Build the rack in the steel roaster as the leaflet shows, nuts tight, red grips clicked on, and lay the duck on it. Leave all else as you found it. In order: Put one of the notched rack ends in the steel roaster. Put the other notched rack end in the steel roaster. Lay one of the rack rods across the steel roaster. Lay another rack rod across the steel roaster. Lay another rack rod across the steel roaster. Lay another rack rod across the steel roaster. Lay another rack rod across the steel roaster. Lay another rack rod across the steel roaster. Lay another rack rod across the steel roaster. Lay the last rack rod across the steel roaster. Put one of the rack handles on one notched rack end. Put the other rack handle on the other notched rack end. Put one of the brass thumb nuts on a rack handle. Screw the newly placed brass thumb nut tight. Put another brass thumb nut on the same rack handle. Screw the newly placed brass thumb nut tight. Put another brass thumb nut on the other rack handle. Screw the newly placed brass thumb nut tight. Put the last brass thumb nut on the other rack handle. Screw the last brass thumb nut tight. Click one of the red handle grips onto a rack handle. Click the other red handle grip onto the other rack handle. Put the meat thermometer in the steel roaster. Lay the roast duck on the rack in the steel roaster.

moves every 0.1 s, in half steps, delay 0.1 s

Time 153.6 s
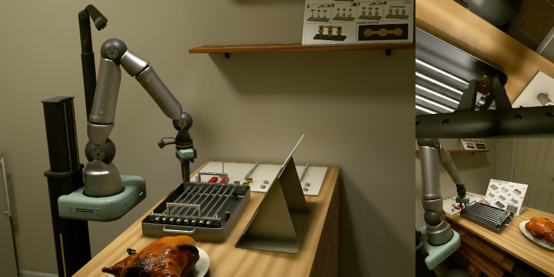C513 R470654737500600500472500596026e410527736

hold
hold
hold
R500500500500486500500
R500500500500462500500
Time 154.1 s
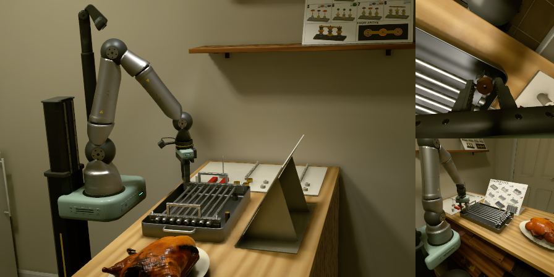C513 R470654737500600500473500596036e410527736

R500500500500436500500
R500500500500412500500
R500500500500398500500
R500500500500394500500
R500500500500394500500
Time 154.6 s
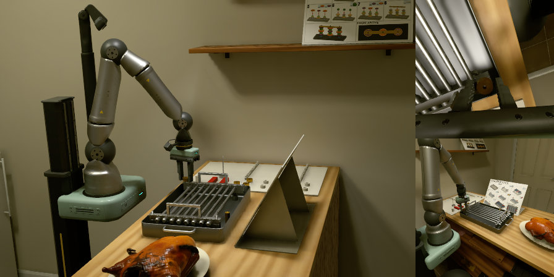C513 R470654737500600500413500549036e410527735

R500500500500392500500
R500500500500392500500
R500500500500394500500
R498500500500394500500
R498500500500394500500
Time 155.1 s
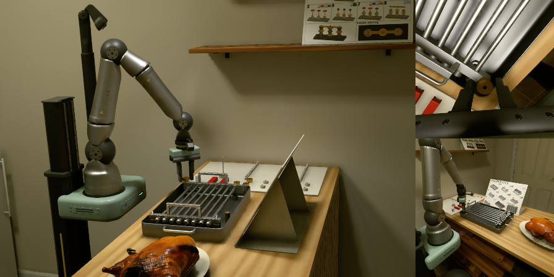C513 R470654737500600500413500451036e410527734

R500500500500394500500
R500500500500392500500
R500500500500392500500
R500500500500394500500
R500500500500394500500
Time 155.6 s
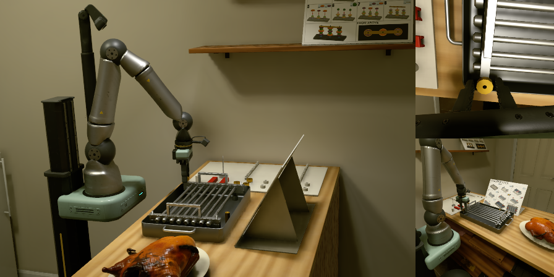C513 R469654737500600500497500400036e410527733

R500500500498394500500
R500500500498394500500
R500500500500394500500
R500500498500394500500e500500486
R500500500500392500500
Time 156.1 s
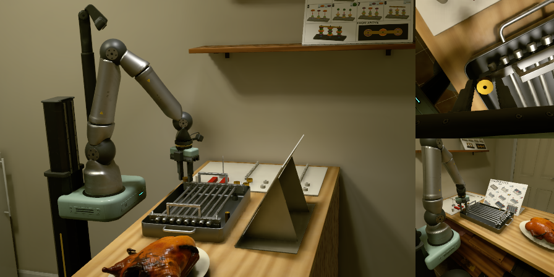C513 R469654737500600500578500438036e410527732

R500500500500392500500
R500500500500394500500
R500500500500394500500
R500500500500394500500
R500500500500404500500
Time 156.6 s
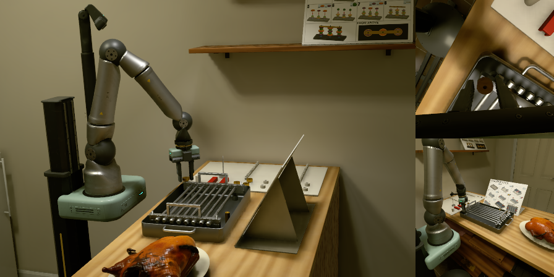C513 R469654737500600500590500544036e410527729

R500500500500424500500
R500500500500452500500
R500500500500480500500
hold
hold
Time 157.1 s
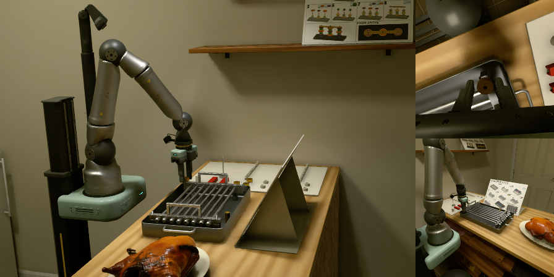C513 R469654737500600500558500582036e410528728

R500500500500500500465
R500502500
hold
hold
R500502500500514500500
R500502500500538500500
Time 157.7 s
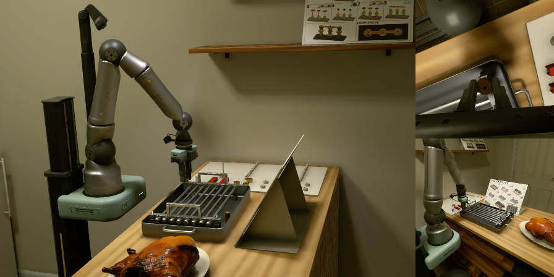C513 R469654737500600500557500582026e410528728

R500502500500564500500
R500502500500590500500
R500502500500604500500
R500502500500608500500
R500502500500608500500
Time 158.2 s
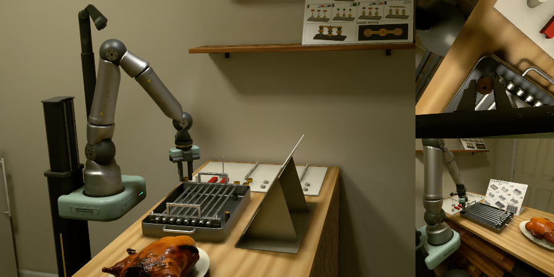C513 R469654737500600500592500538026e410528729

R500502500500608500500
R500502500498610500500
R500502500498610500500
R500502500500608498500
R498502500500606498500
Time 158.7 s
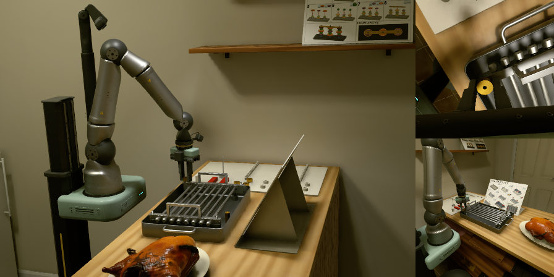C513 R470654737499600500574500432026e411527731

R498502500500606500500
R498500500500608500500
R498500500500608500500
R498500500500606500500
R498500500500606500500
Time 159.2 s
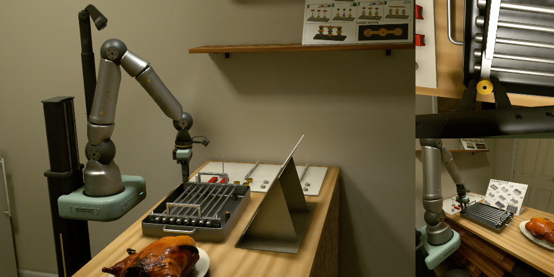C513 R470654737500600500480500402026e410527733

R500500500500608500500
R500500500500608500500
R500500500500606500500
R500500500500606500500
R500500500500608500500
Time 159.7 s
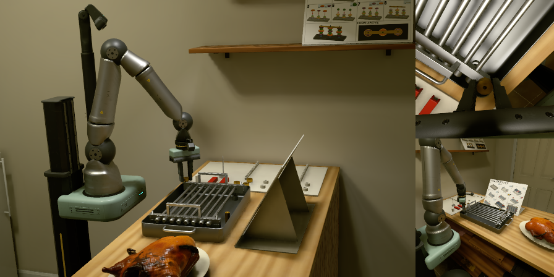C513 R470655737500600500410500457026e410527734

R500500500502608500500
R500500500500606500500
R500500500500606500500
R500500500500606500500
R500500500500596500500
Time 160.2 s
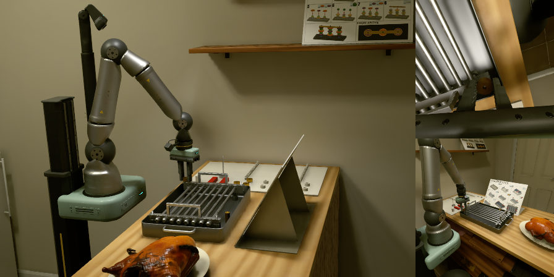C513 R469655737500600500423500564026e410527736

R500500500500576500500
R500500500500550500500
R500500500500522500500
hold
hold
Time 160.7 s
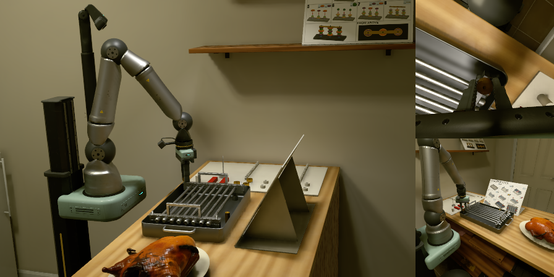C513 R469655737500600500473500596026e410527736

R500500500500500500510
R500500500500500500509
hold
hold
R500500500500496500500
R500500500500474500500
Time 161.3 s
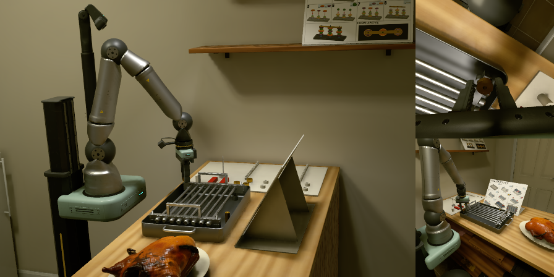C513 R469655737500600500473500596035e410527736

R500500500500448500500
R500500500500422500500
R500500500500404500500
R500500500500396500500
R500500500500394500500
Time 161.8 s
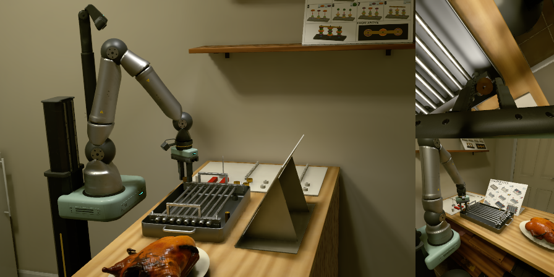C513 R469655737500600500425500566035e410527736

R500500500500394500500
R500500500500392500500
R500500500500392500500
R500500500500394500500
R500500500500394500500
